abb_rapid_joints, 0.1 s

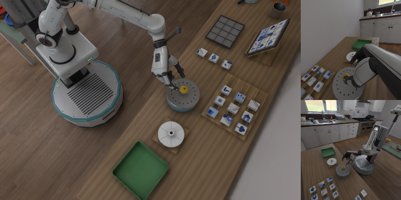R joints -39 31 85 -82 66 140, 759 322 191, 65 24 -72, 36 -93 1, 37, tips 21 26 176, 21 107 178, 9 62 106, -14 57 94, -31 56 85. Torso joints 418. Camera 1050 -104 1092, -32 25 -91, 68 74 -3
MoveAbsJ [-38.7,31.1,84.8,-81.8,65.9,139.8], vmax, fine, tool0;
g_MoveTo 37.4;
Set_thumb [21.3,25.6,176.5];
Set_index [21.3,106.8,178.1];
Set_middle [8.7,61.9,105.6];
Set_ring [-13.8,57.0,93.8];
Set_little [-30.5,55.7,84.8];
Set_torso [417.7];

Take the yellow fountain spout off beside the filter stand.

MoveAbsJ [-38.8,31.6,84.7,-81.9,65.5,140.2], vmax, fine, tool0;
Set_thumb [21.5,25.6,176.2];
Set_index [21.1,106.8,178.1];
Set_middle [8.7,62.0,105.7];
Set_ring [-14.7,56.7,94.2];
Set_little [-30.3,55.7,84.9];
